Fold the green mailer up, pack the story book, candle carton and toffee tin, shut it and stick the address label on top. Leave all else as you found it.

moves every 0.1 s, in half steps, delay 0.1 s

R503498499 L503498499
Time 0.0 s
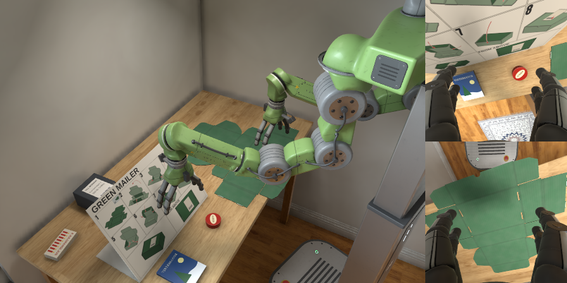C539 R555718523500600500426500432126t518426647i518574647m482574647r482426647e629671509 L468718446500600500574500568126t518574647i518426647m482426647r482574647e541679441

B500496505
B501486519
B503473538
B504461554
B505454563
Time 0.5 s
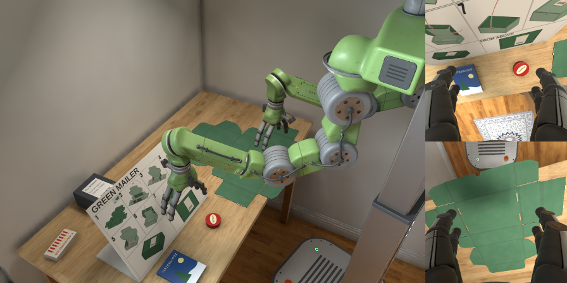C539 R555718522501600500431501427126t518426647i518574647m482574647r482426647e630671513 L473718439501600500569499573126t518574647i518426647m482426647r482574647e546679440

R508500505 B506452566
B506454563
B504462553
B503473538
B502487519
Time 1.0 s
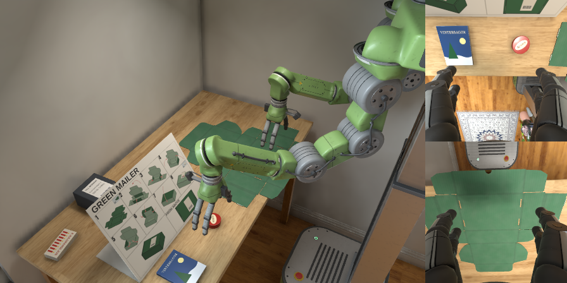C539 R558718526500600500448500414126t518426647i518574647m482574647r482426647e632671530 L495717427500600500552500586126t518574647i518426647m482426647r482574647e565679441

hold
hold
hold
hold
hold
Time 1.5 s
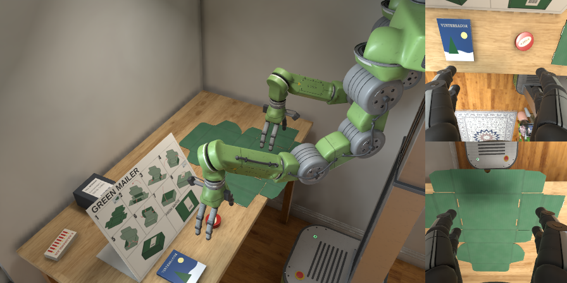C539 R556718524500600500450501414126t518426647i518574647m482574647r482426647e632671533 L496718424500600500550500586126t518574647i518426647m482426647r482574647e568679442

hold
hold
hold
hold
hold
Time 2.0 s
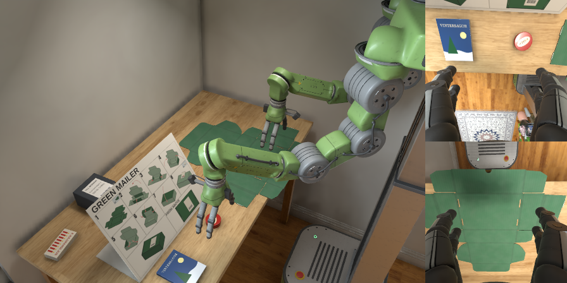C539 R557718525500600500450500414126t518426647i518574647m482574647r482426647e632671533 L496718425500600500550500586126t518574647i518426647m482426647r482574647e568679442

hold
hold
hold
hold
hold
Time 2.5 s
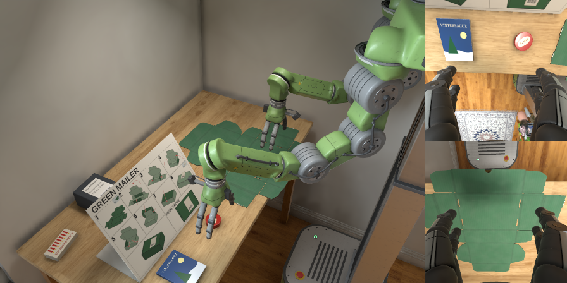C539 R557718525500600500450500414126t518426647i518574647m482574647r482426647e632671533 L497718425500600500550500586126t518574647i518426647m482426647r482574647e568679442

hold
hold
hold
hold
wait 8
R499504531499500502500t500504500i500496500m500496500r500504500 L504500527502526501500t500495500i500505500m500505500r500495500
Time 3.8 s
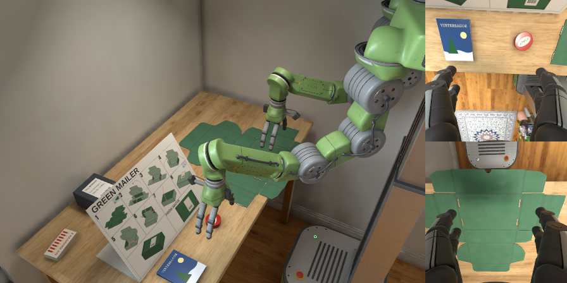C539 R557718525500600500450500414126t518426647i518574647m482574647r482426647e632671533 L496718425500600500550500586126t518574647i518426647m482426647r482574647e568679442

R496510562496500502500t500510500i500490500m500490500r500510500 L506504549502550501500t500490500i500510500m500510500r500490500
R494514582495502504500t500512500i500489500m500489500r500511500 L506506564502562501500t500488500i500512500m500512500r500488500
R495512585495502504500t500510500i500489500m500489500r500511500 L505506563502564501500t500490500i500511500m500511500r500489500
R494514587495502504500t500507500i500489500m500489500r500511500 L505506563504564501500t500493500i500511500m500511500r500489500
R492512586t500505500i500489500m500489500r500511500 L506506561504564501500t500495500i500511500m500511500r500489500
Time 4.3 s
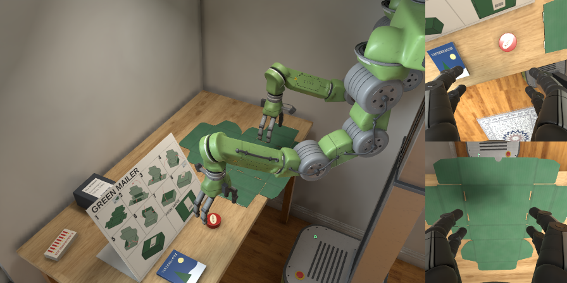C539 R555720539498600497449496414107t518439647i518561647m482561647r482439647e632672537 L497719436500600501580499560106t518561647i518439647m482439647r482561647e570679445

R493514584498500503500t500505500i500489500m500489500r500511500 L506506561504564501500t500495500i500511500m500511500r500489500
R493514584495502504500t500506499i500489499m500489499r500511499 L506508561503564502500t500494500i500511499m500511499r500489499
R495514585495502504500t500507500i500489495m500489495r500511495 L506506561503562502500t500493500i500511494m500511494r500489494
R494512587497502505500t500508500i500488490m500488490r500511490 L506506564503562502500t500492500i500512489m500512489r500488489
R494514587498502503500t500509498i500487485m500487485r500513485 L505506563503564502500t500491498i500513485m500513485r500487485
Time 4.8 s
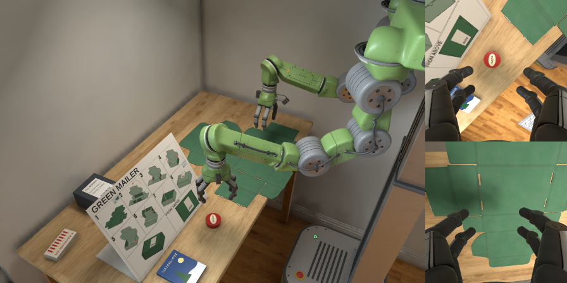C539 R553724561496600492448491415079t518448647i518544646m482544646r482456646e628673543 L498721452501600504600499507079t518552647i518456645m482456645r482544645e572679450

R493514584496502502500t500509495i500489489m500489489r500511489 L506506561505564503500t500491494i500511489m500511489r500489489e500492514
R493514584495500504500t500509491i500490493m500490493r500510493 L506506561505564503500t500491491i500510494m500510494r500490494e500492514
R493512584497500505500t500509489i500491498m500491498r500510498 L506508561505562503500t500491488i500510498m500510498r500490498e497494515
R496512576498502503500t500511489i500494499m500494499r500506499 L506508561503562502500t500489489i500505500m500505500r500495500e495496516
R495508563498502503500t500509493i500495500m500495500r500505500 L506504561505562503500t500490493i500505500m500505500r500495500e494494517
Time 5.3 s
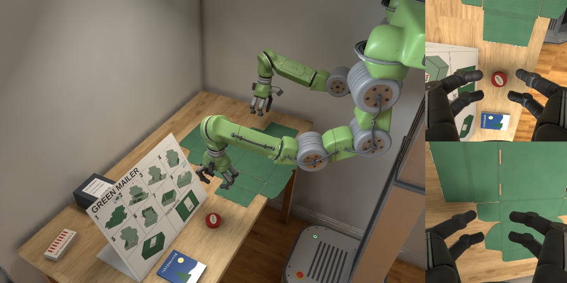C539 R550728582493599488448486416046t518464638i518526631m482526631r482474631e622672552 L499724468502600506588502452046t518536638i518474630m482474630r482526631e572678454

R497506538t500508496i500496500m500496500r500504500 L506506561505564503500t500492497i500503500m500503500r500497500e492496516
R500500514t500508499r500503500 L506506561505564503500t500493499i500503500m500503500e491496518
L504506560505564503500t500494500e490494520
Rt500504500 L504506560507562504500e488494518
Rt500500499i500498499m500498499r500502499e497502501 L506506561507562504500t500500499i500502499m500502499r500498499e487492520
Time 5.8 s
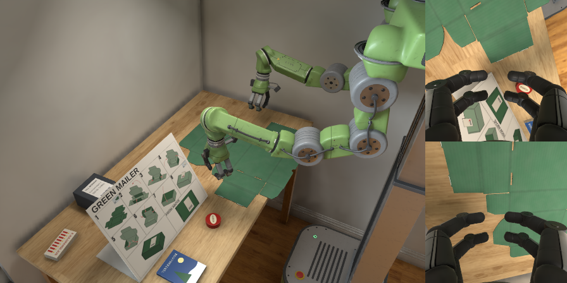C539 R549729591492599486447484416027t518477631i518520631m482520631r482480631e619671557 L499726484504600508548506412027t518523631i518480630m482480630r482521630e571677459

Rt500502498i500493497m500493497r500507497 L506508561507562504500t500497498i500507497m500507497r500493497
Rt500500499i500499500m500499500r500501500 L505506563507564504500t500500499i500501500m500501500r500499500
Rt500502501i500502501m500502501r500498501 L505508563507564504500t500497499i500504499m500504499r500496499
L506506561507562504500t500500502i500496502m500496502r500503502
Rt500501501 L504506560508562505500t500500501
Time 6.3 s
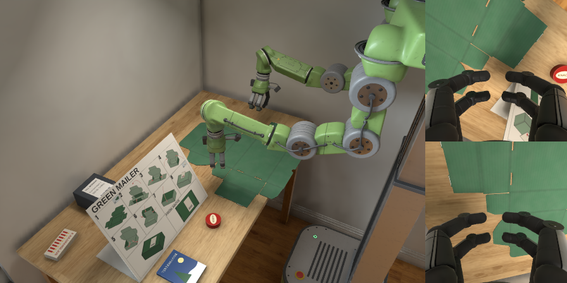C539 R549729591492599487447484416022t518479630i518518630m482518630r482482630e619672557 L500728500506599511493511401021t518520629i518483629m482483629r482517629e568675464

L505506558508562505500
L506504554507556504500
L504502534503534502500r500501500
hold
L501500498502502501500
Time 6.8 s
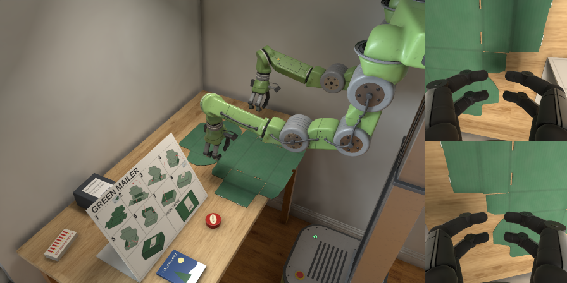C539 R549729591492599487447484416023t518480631i518520630m482520630r482480630e619672557 L501729514509599513448515416024t518520630i518480631m482480631r482519631e564673470

L502498497
hold
hold
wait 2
R503498499
L504498498
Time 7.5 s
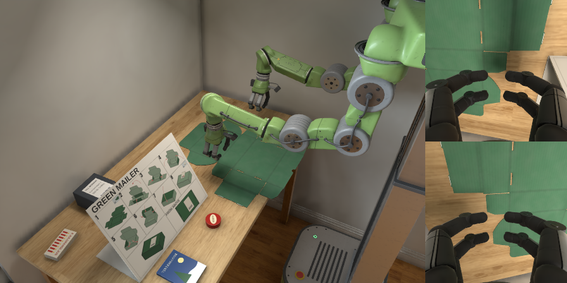C539 R549730591492599487447484416023t518480631i518520630m482520630r482480630e619672557 L501729514508599513447516417025t518520630i518480631m482480631r482520631e564673470

hold
hold
hold
R501504498e497500501 L500504500e496502502
R501518498e497510501 L501516498e496512502
R503532499e497524501 L503532499e497522501
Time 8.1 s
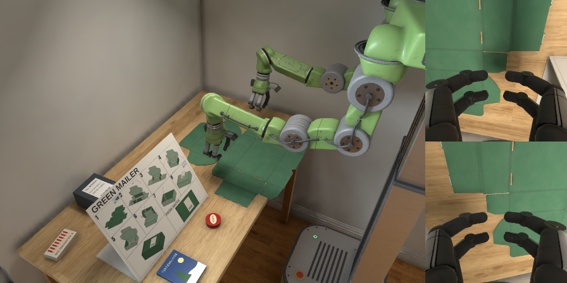C539 R549730591492599487447484416023t518480631i518520630m482520630r482480630e619672557 L501730514508599513447516417025t518520630i518480631m482480631r482520631e564673470

R503532499e497530501 L503534499e497528501
R503526499e497528501 L501526498e496528502
R501526498e497526501 L501524498e496528502
R501528498e497526501 L501526498e497526501
R501524498e496526502 L503524499e496524502
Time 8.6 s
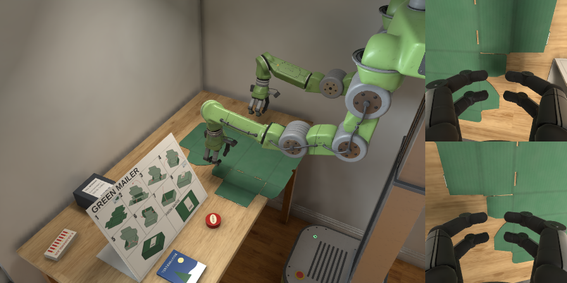C539 R549738591492599487447484416023t518480631i518520630m482520630r482480630e619678557 L501737514508599513447516417025t518520630i518480631m482480631r482520631e564680470

R503520499e497524501 L501520498e496524502
Re497520501 Le496520502
hold
hold
hold
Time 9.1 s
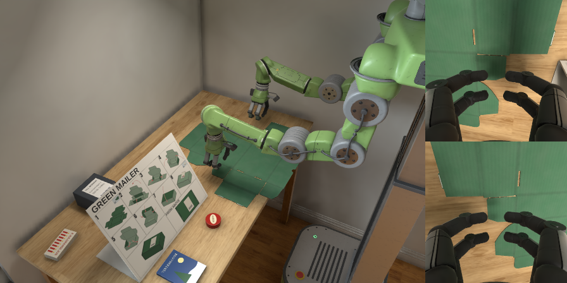C539 R549742591492599487447484416023t518480631i518520630m482520630r482480630e619684557 L501742514508599513447516417025t518520630i518480631m482480631r482520631e564685470

L503500499
R501504498 L503504499
R501524498 L503524499499500502500
R501546498503500499500 L501546498
R500560500504500498500 L501560498496498502500
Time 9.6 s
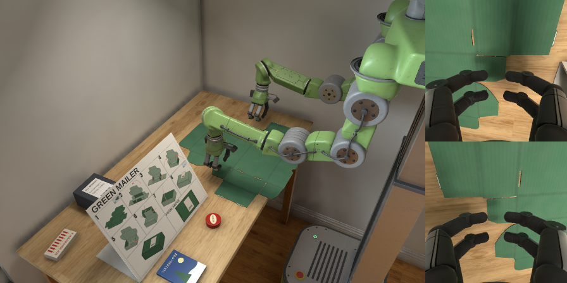C539 R550745591492599487447484416023t518480631i518520630m482520630r482480630e619684557 L501745514508599513447515417025t518520630i518480631m482480631r482520631e564686470

R498562499504500498500 L501562498
R499554497 L501554498
R501542498503500499500 L501542498499500502500
R502532497 L503534499
R502526497 L504528501
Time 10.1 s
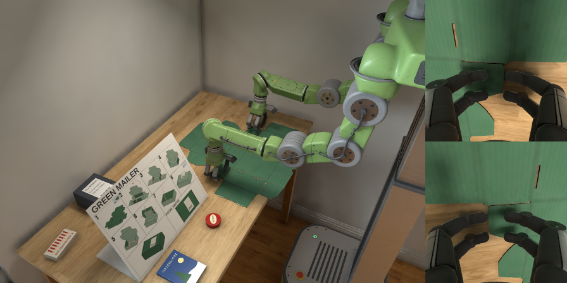C539 R549759591494599489447487416023t518480631i518520630m482520630r482480630e618689557 L501759514507599510447513416025t518520630i518480631m482480631r482520631e564690470

R498516492 L506514506
R493506486 L510506511
R492504483 L512504515t500500501
R492506483 L512506515500500500500r500499501
hold
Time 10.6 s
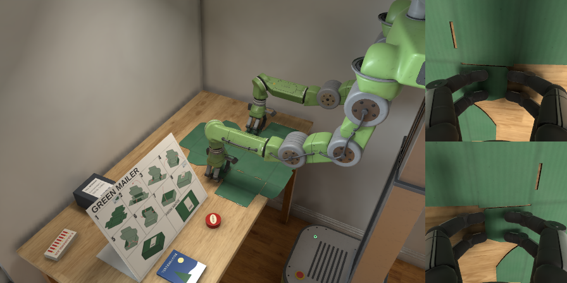C539 R548761590494599490447489416027t518476631i518520630m482520630r482477631e618690556 L501761515506599510447511416028t518524631i518480631m482480631r482524631e565691471

R496506488t500505499r500505499 L511506509t500495499i500503499m500503499r500495499
R496500488493500503500i500499500m500499500r500503499 L509500508503500495500t500493498i500506498m500506498r500492497
R496492488492500505500t500507498i500496498m500496498r500506497 L509492508507500493500
R497482491488500507500t500509497i500494498m500494498r500508497 L509482508513500492500
R498472489487500508500 L511472509513500492500t500492497
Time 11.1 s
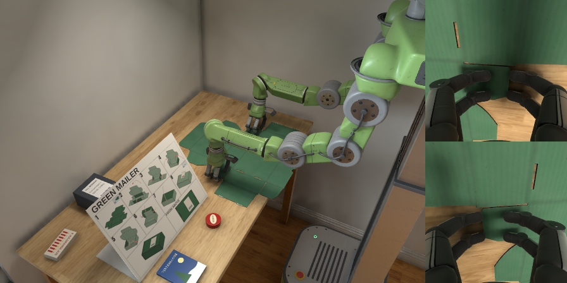C539 R548760589492599488447486416028t518473632i518518630m482518630r482474632e618690556 L502760516507599512448514416025t518526632i518485629m482485629r482525632e565691471

R495466485487500508500i500498499m500498499 L512466510513500492500
R494464480488500507500i500499499m500499499 L516464515512500493500
R488462471i500499499m500499499r500510496 L521464523509500494500t500491496i500501499m500501499r500490496
R482464462i500500501m500500501r500508497 L527464532t500492498i500500499m500500499r500492497
R476470453 L532470542
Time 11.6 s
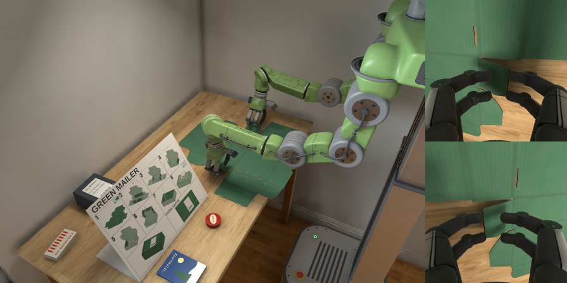C539 R546750587487597481448478417022t518476630i518514628m482514628r482477630e619688557 L503750518511597520448523417022t518524630i518486628m482486628r482523630e564689470

R473478447t500506500 L538480548t500495500i500499500m500499500
R469490442i500500499m500500499r500503501 L541492555
R468502439t500502503i500497499m500497499r500502502 L542502556t500498502i500502500m500502500r500497501
R470514443t500501503i500496498m500496498r500501502 L538514551498500499500t500499503i500504499m500504499
R473526449500500500500t500501503i500495498m500495498r500501502 L535526545i500505499m500505499r500499503
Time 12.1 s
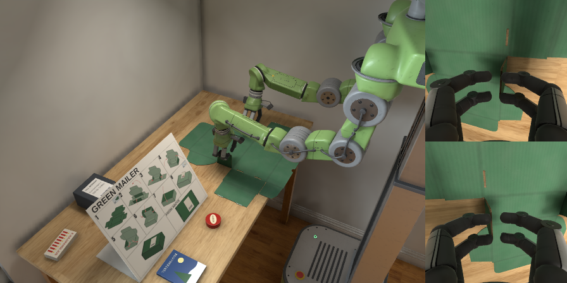C539 R538744575487597481448477417010t518487625i518513628m482513628r482487625e616686554 L511744531512597520449524418011t518513625i518486628m482486628r482513625e566687474

R478530457t500502501i500495498m500495498r500503500 L532532540t500498502i500506498m500506498r500497501
R479524463498500503500t500502501i500499501m500499501r500501501 L527526536504500501500t500498501i500502501m500502501r500498501
R486530470495500504500t500502500i500499501m500499501r500501501 L521530526506500499500t500498501i500501501m500501501r500498501
R491532477495500504500t500502500i500499501m500499501 L517532518507500497500t500498501i500501501m500502501r500499501
R494532487495500504500t500502500i500498500m500498500r500501500e496504499 L510532511505500496500t500498500i500502500r500498500
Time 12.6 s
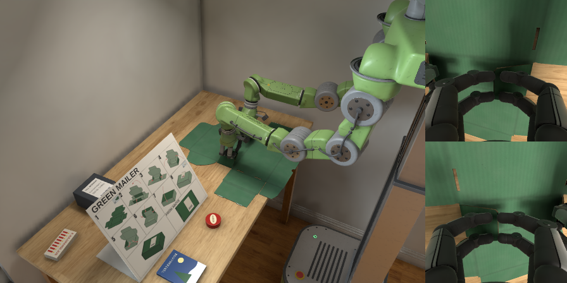C539 R533752565487597479449475418006t518488628i518510628m482510628r482488628e613689551 L517752540513597521449525418006t518512629i518490629m482490629r482512628e569690478

R497530493e499502502 L504530505504500498500t500498500i500503499m500503499
R499522497i500496499m500497499r500501501 L502522501t500498500i500504498m500504498r500498500
R503514499499502502500i500496498m500496498 L501514498i500505498
Lt500498500i500506497m500506497r500498500
R503502502t500501501i500495497m500495497r500501500
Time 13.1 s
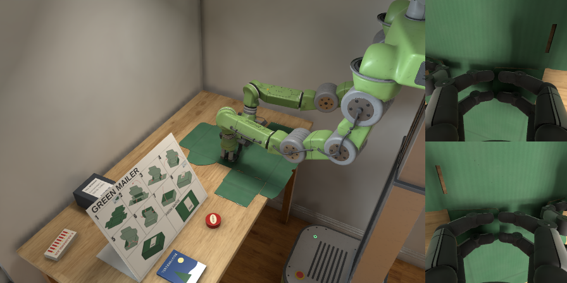C539 R532757563485596476449472419005t518490628i518511630m482511630r482490628e613690550 L518758542515596523449527418005t518510628i518489631m482489630r482509628e569692478

Rm500494497r500501500 L499500494t500500501i500505497m500505497r500500501
R504494505t500500501m500495497 L497494491t500502501i500503498m500503498r500502501
R512468515504500498500t500498501i500498498m500498498r500498501e498500503 L490464482498500503500t500508503i500496500m500496500r500508503e498484496
R520440527507500497500t500496502i500502499m500502499r500496502 L487434472495506504500t500518505i500484502m500484502r500518504
R535426542508500495500t500490502i500508500m500508500r500490502 L495420468496522509500t500522504i500479502m500479502r500523504
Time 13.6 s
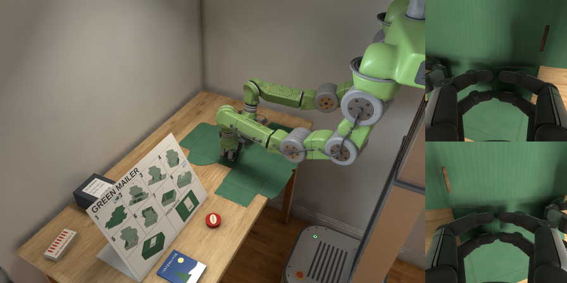C539 R533753565486596478449474418005t518490629i518511630m482511630r482489628e613690550 L517753540513597522448526418012t518514630i518487631m482487631r482513630e569691478

R548428550506500494500i500510501m500510501r500491502 L510424473501540513500t500517502i500482502m500481502r500519503
R561440561505500496500i500507501m500507501 L524438482506556513500i500489501m500489501r500511502
R569460566 L530454491508562513500
R578480567502500497500 L530470498508564513500r500501500
R581494567503500495500 L531482504508564513500
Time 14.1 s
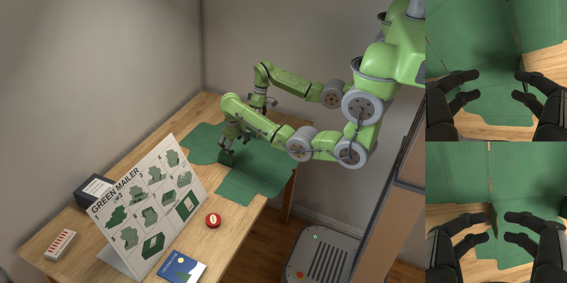C539 R546740579488598482448478417023t518480631i518520631m482520630r482480630e620687553 L521738535511597521418521447052t518534633i518467633m482466633r482534634e573687474

R584512562505500496500 L530494512508564513500
R583526556505500496500 L530502520508564513500
R583538552505500496500 L530510527508562513500
R581540548 L531516530508562513500
R570538539504500498500 L531518532508564513500
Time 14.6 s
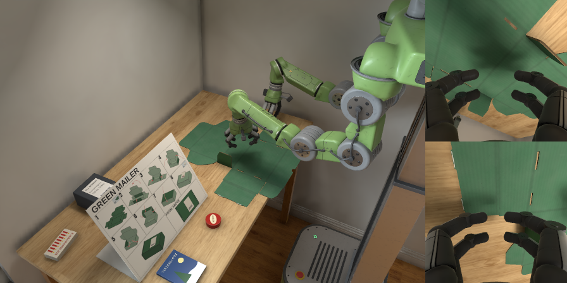C539 R567745594490598485448482417023t518480631i518520631m482520630r482480631e630689554 L528738540512597521401512502052t518534633i518466633m482466633r482534633e576687474

R554528530504500498500 L530520531508562513500
R532516516 L527530532510560511500
L523546527510552511500
L512560515507532507500e501510506
L504562505503512502500
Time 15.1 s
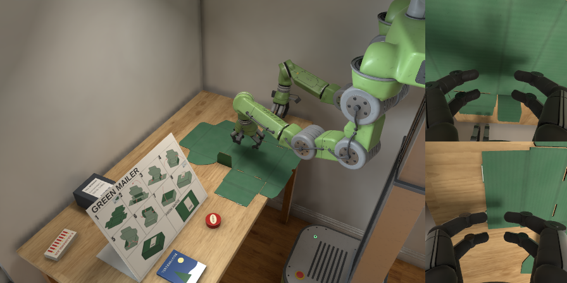C539 R576750600491599486447484417023t518480631i518520631m482520630r482480631e635691553 L535747548513597521414501551052t518534633i518466633m482466633r482534633e578688477

L501540498
hold
R501498498 L501498498502500501500
hold
hold
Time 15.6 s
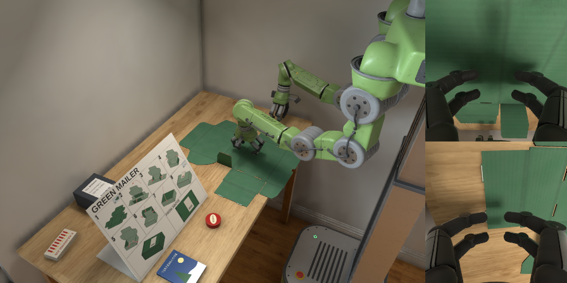C539 R576750600491599486447484416023t518480631i518520631m482520630r482480631e635691553 L535754549514597522415500553052t518534633i518466633m482466633r482534633e578690477

R502518501503500499500 L499518502
R502536501504500498500 L502536504
R502542501505500496500 L504544501
R501534503 L508538495
R502532501503500499500 L510530492
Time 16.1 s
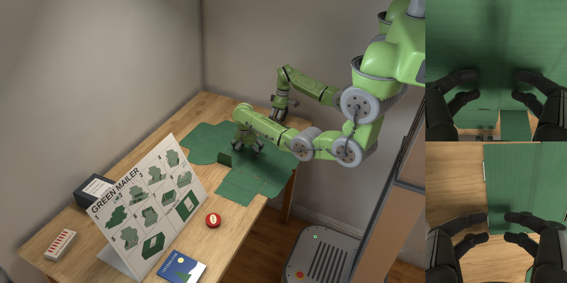C539 R577757601493599489447487416023t518480631i518520631m482520630r482480631e635693553 L535759549513597522415500553053t518533632i518465631m482466633r482534633e578691478

R498528499 Li500501503
R494518491 L507528493t500499502i500500504
R488508485 Li500500505
R489504481 Lt500499503
R489506481 Lt500498503i500500506
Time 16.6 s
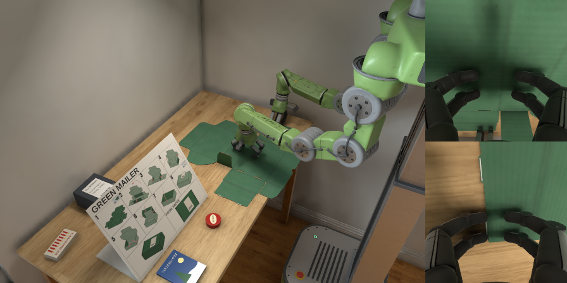C539 R576761600493599491447488416024t518480630i518520631m482520630r482477630e635695552 L535759549512597522415499553053t518535631i518466630m482466633r482534633e578691478

R490506482r500505500 Lt500498503
Lt500498503i500499507
R494502487494500501500t500505499r500509499 Lt500498503
R493494488491500503500i500498499m500498499r500505498 Li500499507
R493486488488500504500t500508497i500494498m500494498r500508496 Lt500499503
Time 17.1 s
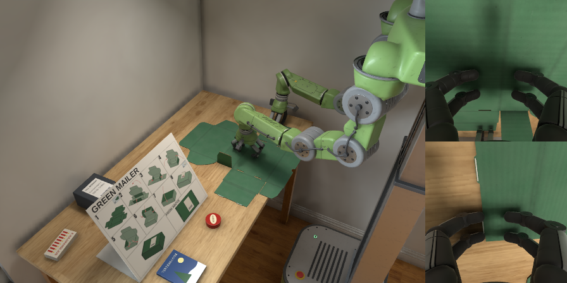C539 R575760599493599490447488416028t518475632i518520631m482520630r482473632e635695552 L535759549512597521415499553052t518534633i518466632m482466633r482534633e578691478

R493480488488500507500 Lt500499503
R493474486487500508500 Lt500499502
R489470483486500507500i500499499m500499499 Li500499506
R487470480t500509496i500499499m500499499r500509497
R484474473 Lt500499501
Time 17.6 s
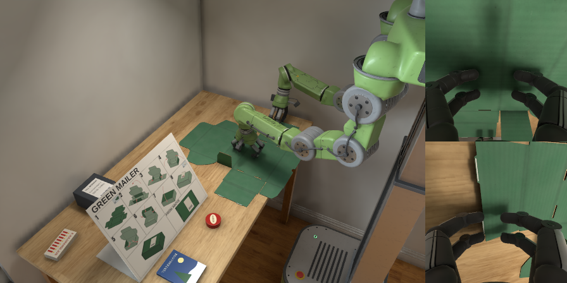C539 R575754598487597481448477418023t518475632i518514628m482514628r482473631e635693554 L535759549512597521415499553052t519534633i518466632m482466633r482534633e578691478

R480476468t500507497i500501500m500501500 Li500498507
R478478464r500507499
R476484460t500507498
R476492460 Lt500498500
R479500463 Li500496506
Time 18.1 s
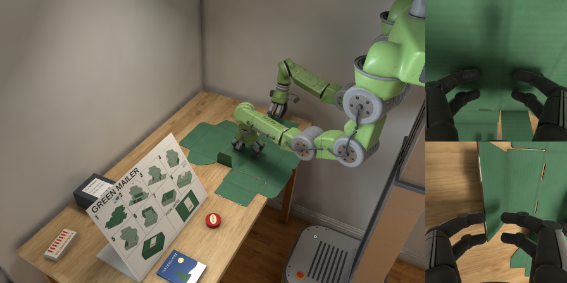C539 R572746593487597482448478418020t518479629i518515628m482515628r482478627e635691552 L535759549512597521415499553051t518534633i518467633m482466633r482534633e577691479

R481502466496498499500t500504501i500499500m500499500r500503503
R489482466505492496500 Li500494507
R496464462514484493500t500500502i500500501m500500501 Lt500499500
R507468445518466495500t500499501i500502501m500502501 Li500494507
R514484428516450498500t500496501i500506502m500506502r500498502
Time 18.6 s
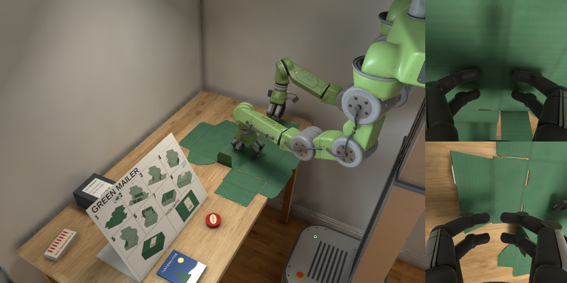C539 R569739585491599487454484412015t518484629i518514629m482515629r482482629e635690548 L535759549513597521415500553050t518532632i518467632m482466633r482534633e577691479

R520500418513440502500t500496502 Lt500501500i500494507
R521502416512440503500
R521504416512440503500 Li500493507
R518504417513438502500
R518506417512438500500 Lt500501500i500492507
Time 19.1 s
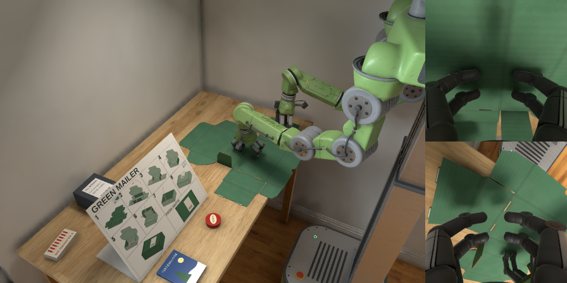C539 R575739564493600497505497400024t519480631i518520630m482520630r482480630e647689538 L535759549514597520415501553050t518533632i518467632m482466633r482534633e577691479

R520506418511440502500
R520504418511440502500 Li500491507
R520504418512440503500e545510501 Lt500501500i500491508
R520506418512438503500e539520509 Li500490508e508512488
R520510418511440502500e533526515 Lt500501499e508506488
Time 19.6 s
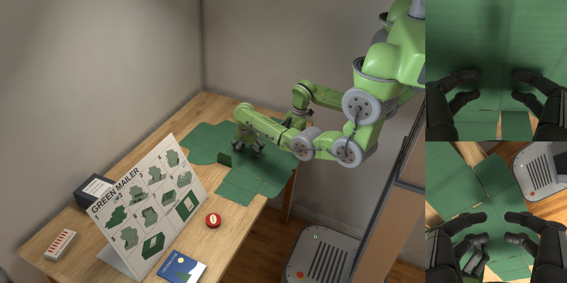C539 R581740543491599505556509417024t519480631i518520630m482520630r482480630e660689535 L535759549514597521415501553050t518533631i518467632m482466633r482534633e577691479

R520520422511444502500 Lt500501500i500489508
R517538430509450501500 Lt500500501
R510554459504468501500 Lt500500502i500488508
R501562484
R498544499 Li500488508
